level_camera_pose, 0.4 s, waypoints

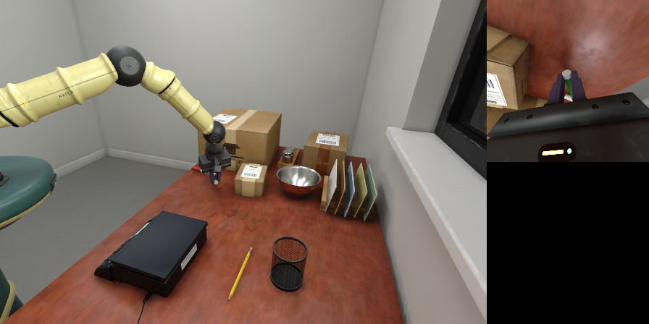R -100 477 859, -4 96 28, -91 8 -41, 14. Camera 527, 1 42 91, 100 -2 0
R475619465496596528409508459014

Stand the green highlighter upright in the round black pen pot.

R486586444514598486410506456000
